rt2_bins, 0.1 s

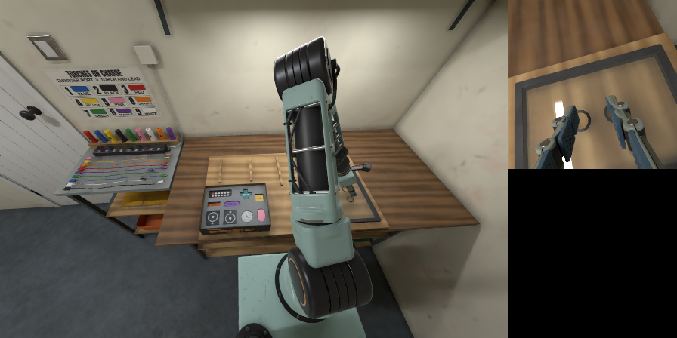R 374 -336 71, -1 -58 -82, -100 2 0, 41. Base. Camera -4 130 724, 62 -4 -78, -7 -100 0

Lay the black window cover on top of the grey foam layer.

0 127 127 122 128 128 128 179 128 128 128
